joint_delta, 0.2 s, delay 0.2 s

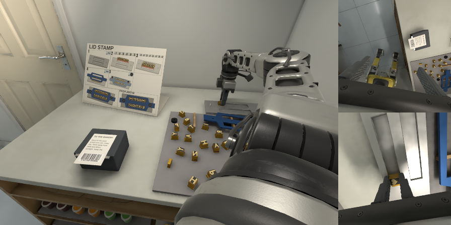R joints -1 93 -16 44 -75 80 -76, 245 -743 896, 0 0 -100, -47 88 1, 21. L joints 150 -12 -130 44 -16 107 -135, 401 -42 1276, 0 0 -100, 0 -100 0, 110. Torso joints 387. Base. Head -55 35. Camera 91 -72 1277, 47 -67 -58, -82 -58 0

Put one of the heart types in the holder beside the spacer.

R501508471508527481503491 L499499500499500501500500 B500500500
